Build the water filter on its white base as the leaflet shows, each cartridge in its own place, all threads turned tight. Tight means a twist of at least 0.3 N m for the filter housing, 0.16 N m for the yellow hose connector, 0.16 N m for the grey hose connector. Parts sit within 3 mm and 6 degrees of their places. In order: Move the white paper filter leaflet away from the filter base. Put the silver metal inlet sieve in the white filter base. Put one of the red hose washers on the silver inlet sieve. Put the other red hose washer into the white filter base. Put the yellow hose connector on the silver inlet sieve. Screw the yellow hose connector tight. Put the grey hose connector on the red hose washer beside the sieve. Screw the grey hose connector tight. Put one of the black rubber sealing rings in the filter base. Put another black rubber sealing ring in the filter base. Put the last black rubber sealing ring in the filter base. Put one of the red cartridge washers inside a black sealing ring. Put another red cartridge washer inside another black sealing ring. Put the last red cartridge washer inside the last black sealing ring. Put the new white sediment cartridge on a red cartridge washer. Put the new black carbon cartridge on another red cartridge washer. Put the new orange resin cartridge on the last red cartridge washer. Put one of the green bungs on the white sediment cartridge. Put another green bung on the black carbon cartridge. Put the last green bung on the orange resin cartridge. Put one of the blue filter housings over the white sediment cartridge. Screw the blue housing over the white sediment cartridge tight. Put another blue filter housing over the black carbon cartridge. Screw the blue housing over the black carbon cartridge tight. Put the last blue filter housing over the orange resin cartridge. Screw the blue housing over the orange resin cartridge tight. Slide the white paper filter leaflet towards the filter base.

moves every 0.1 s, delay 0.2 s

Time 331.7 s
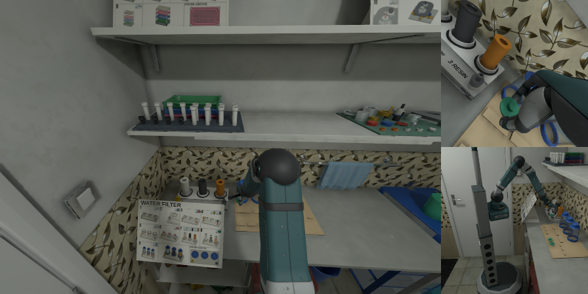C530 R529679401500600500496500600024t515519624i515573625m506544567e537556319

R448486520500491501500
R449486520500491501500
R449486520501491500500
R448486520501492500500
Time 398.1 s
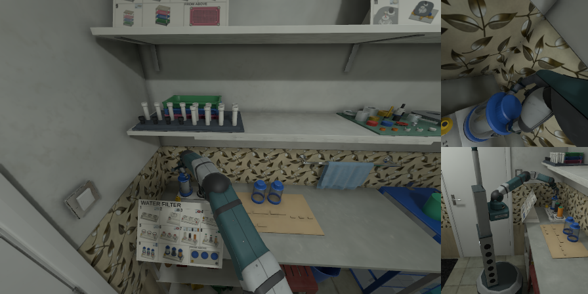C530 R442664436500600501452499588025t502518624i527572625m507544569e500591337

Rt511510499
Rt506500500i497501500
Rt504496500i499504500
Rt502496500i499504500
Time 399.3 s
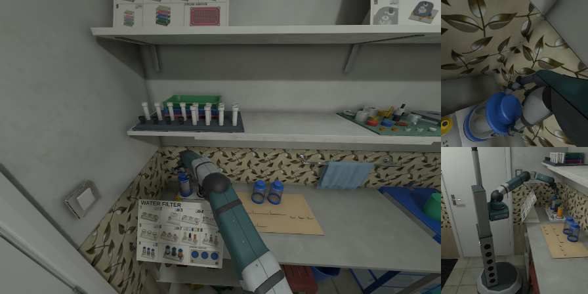C530 R442663436500600501452499588025t494518625i536572626m507544569e500591337

Rt508507500i494493498
Rt509506500i493494498
Rt511505500i492494499
Rt513505500i491495499
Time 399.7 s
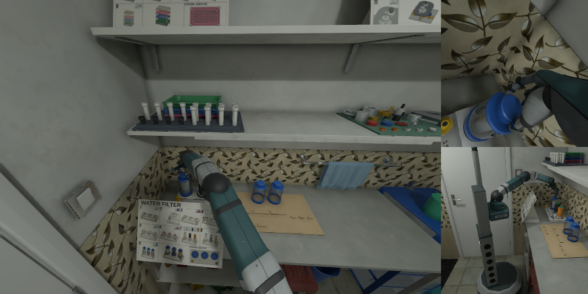C530 R442664436500600501452499588019t496522624i534568625m507544569e500591337

Rt514506499i490494498
Rt514507499i490493498
Rt513509498i491492498
R501499500t512510499i494491499
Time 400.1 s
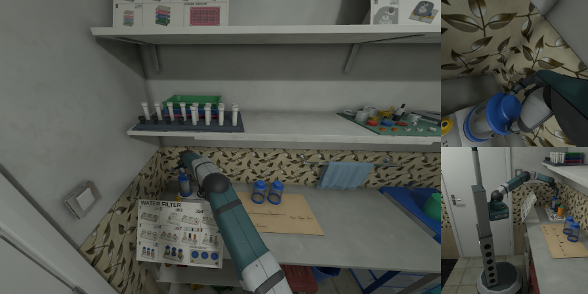C530 R442664436500600501452499588026t504517625i525573626m507544569e500591337

Rt507501500i496501500
Rt505498500i498503500
Rt503496500i499505500
R500500500499501500500t498497500i502503500
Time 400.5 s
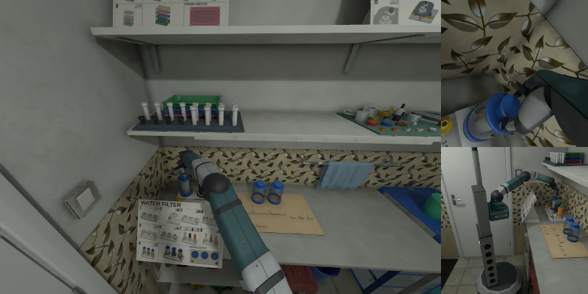C530 R442664436500600501452499588029t514515625i515575626m507544569e500591337

Rt489499500i510501500
R501501500t481504500i517496500
Rt480508500i519493500
Rt487509500i512492500
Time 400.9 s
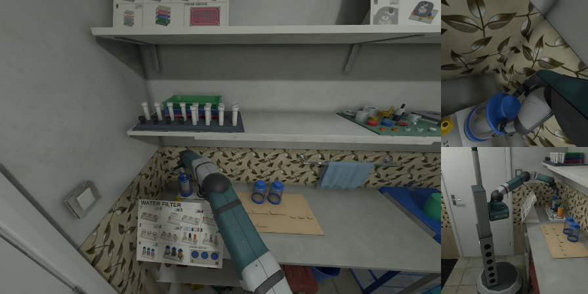C530 R442664436500600500453500588035t513511625i518579626m507544569e500591337

Rt497510500i503491499
Rt504511500i496489499
Rt507511500i495490498
Rt508507500i494492498
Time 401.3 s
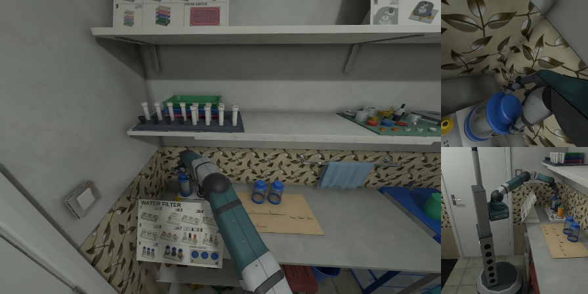C530 R442664436500600500453500588022t494520625i536570626m507544569e500591337

Rt509506500i494493498
Rt510505500i492494498
Rt512505500i491495499
Rt514505500i490494499
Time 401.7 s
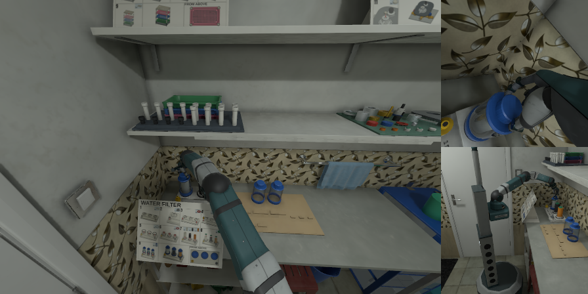C530 R442664436500600500453500588020t497522624i533569625m507544569e500591337

Rt515506499i490494498
Rt514508499i490493498
Rt512509498i492491498
Rt510510499i496491499
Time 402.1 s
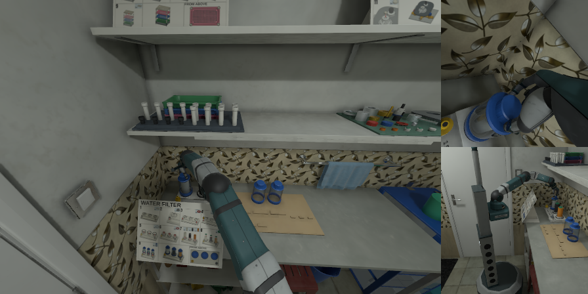C530 R442664436500600500453500588027t506517625i523574626m507544569e500591337

Rt505499500i497501500
Rt503496500i499504500
Rt501496500i500504500
Rt494498500i507502500
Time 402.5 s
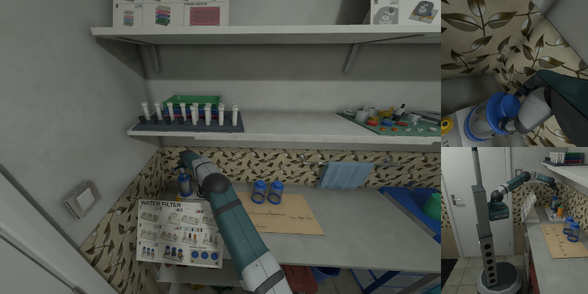C530 R442664436500600500453500588030t516515625i514575626m507544569e500591337

Rt484502500i515499500
Rt479506500i519494500
Rt483509500i515492500
Rt493509500i507491500
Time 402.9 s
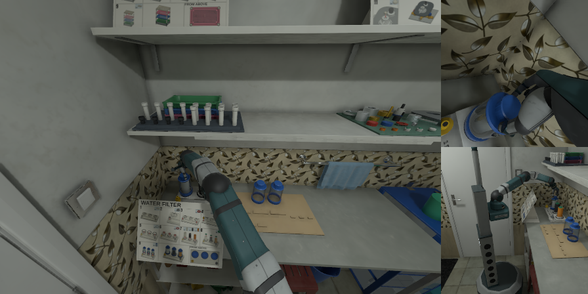C530 R442664436500600500453500588034t510512625i521578626m507544569e500591337

Rt502511500i499490499
Rt507512500i495489498
Rt508509500i494492498
Rt509507500
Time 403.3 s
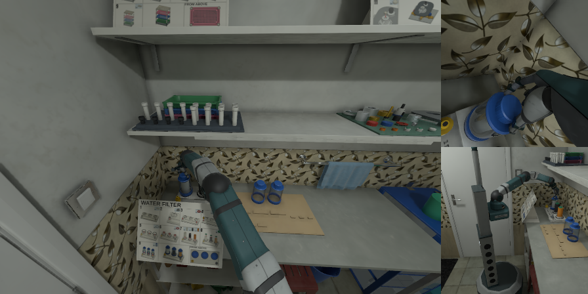C530 R442664436500600500453500588021t494520625i535569626m507544569e500591337

Rt510505500i493494498
Rt511505500i492494498
Rt513505500i490495499
Rt514506499i489494498
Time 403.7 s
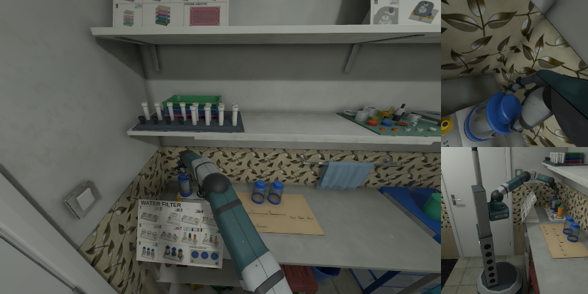C530 R442664436500600500453500588021t497521624i532569625m507544569e500591337

Rt515507499i490493499
Rt514509499i492492499
Rt511510499i494491499
Rt506500500i496500500
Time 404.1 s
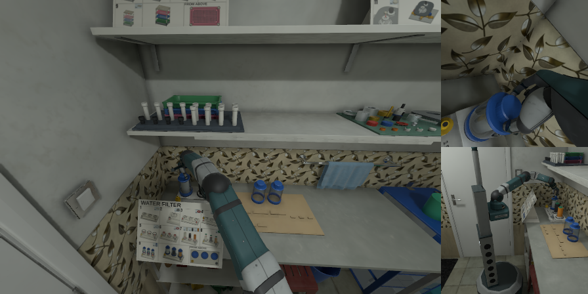C530 R442664436500600500453500588028t508516625i520574626m507544569e500591337

Rt504497500i498503500
Rt502496500i499504500
Rt497497500i504503500
Rt487500499i512500499
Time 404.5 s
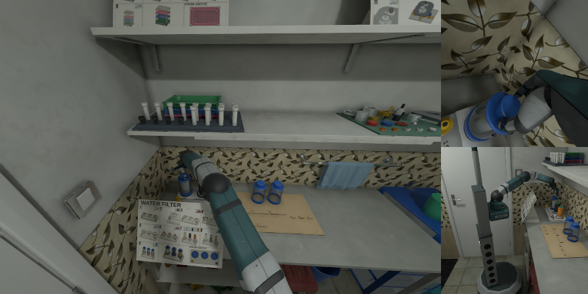C530 R442664436500600500453500588031t516514625i513576626m507544569e500591337

Rt480504499i519496499
Rt480508500i518493500
Rt489509500i510492500
Rt499511500i501491499
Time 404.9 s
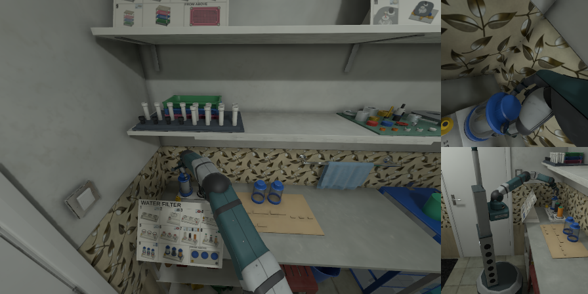C530 R442664436500600500453500588033t505513624i526577625m507544569e500591337

Rt506512500i496489498
Rt507510500i495490499
R500500500t508506501i494492499
Rt509505501i493493499
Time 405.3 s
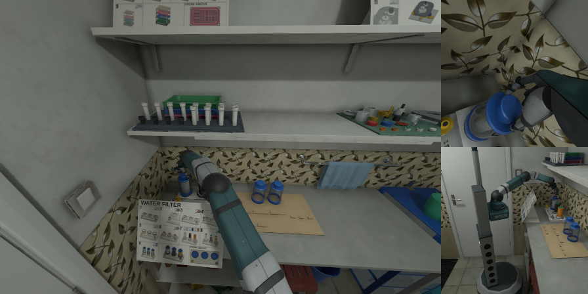C530 R442664436500600500453500588018t495523624i535568625m507544569e500591337

Rt511505500i492494498
Rt513505499i491495498
Rt514505499i490494498
Rt515506499i490494498
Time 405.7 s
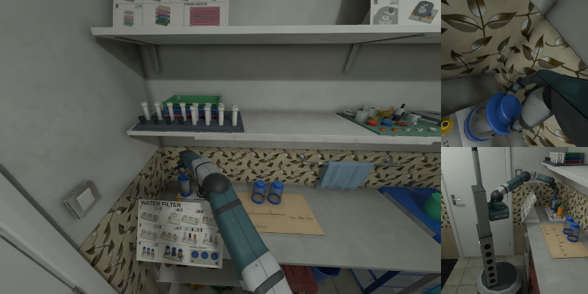C530 R442664436500600500453500588022t499520624i530571626m507544569e500591337

Rt514508499i490492498
Rt513509499
Rt510510499i496491499
Rt505499500i498502501
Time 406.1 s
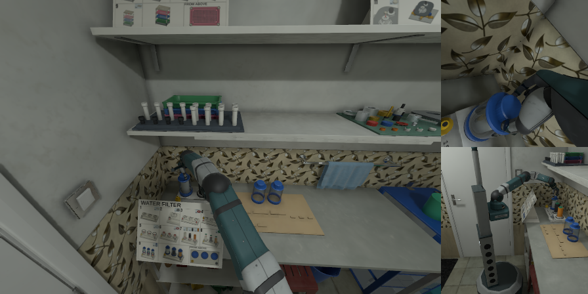C530 R442664436500600500453500588029t511516624i517574625m507544569e500591337

Rt503496500i499505501
R500500500t500496500i501504500
Rt491498500i508502500
Rt482502500i516497500
